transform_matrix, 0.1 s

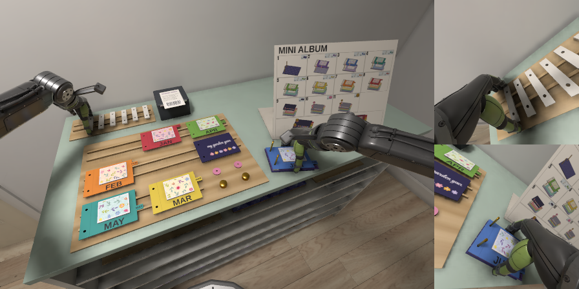R 513 -184 818, 1 0 -100, 99 15 1, 86, tips 15 -3 125, 24 98 126, 6 98 125, -10 42 56, -22 42 51. L 601 538 822, -5 9 -100, -86 -51 0, 92, tips 15 6 124, 21 -100 125, 4 -101 126, -12 -102 122, -28 -99 105. Base. Head 6 46. Camera 103 9 1270, 69 7 -72, 10 -100 0
right matrix: -0.152 0.988 0.007 0.513 0.988 0.152 -0.001 -0.184 -0.002 0.007 -1.000 0.818; gripper: 0.086; thumb: 0.015 -0.003 0.125; index: 0.024 0.098 0.126; middle: 0.006 0.098 0.125; ring: -0.010 0.042 0.056; little: -0.022 0.042 0.051
left matrix: 0.509 -0.860 -0.046 0.601 -0.855 -0.511 0.086 0.538 -0.098 -0.005 -0.995 0.822; gripper: 0.092; thumb: 0.015 0.006 0.124; index: 0.021 -0.100 0.125; middle: 0.004 -0.101 0.126; ring: -0.012 -0.102 0.122; little: -0.028 -0.099 0.105
base: 0.000 0.000 0.000
head: 0.100 0.799

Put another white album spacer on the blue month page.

right matrix: -0.151 0.988 0.007 0.513 0.988 0.151 -0.001 -0.184 -0.002 0.007 -1.000 0.830; gripper: 0.088; thumb: 0.015 -0.005 0.125; index: 0.023 0.100 0.126; middle: 0.006 0.100 0.125; ring: -0.010 0.043 0.056; little: -0.021 0.041 0.051
left matrix: 0.509 -0.860 -0.046 0.601 -0.855 -0.511 0.086 0.538 -0.098 -0.005 -0.995 0.821; gripper: 0.077; thumb: 0.015 0.001 0.125; index: 0.021 -0.095 0.126; middle: 0.004 -0.097 0.126; ring: -0.012 -0.093 0.122; little: -0.028 -0.095 0.107
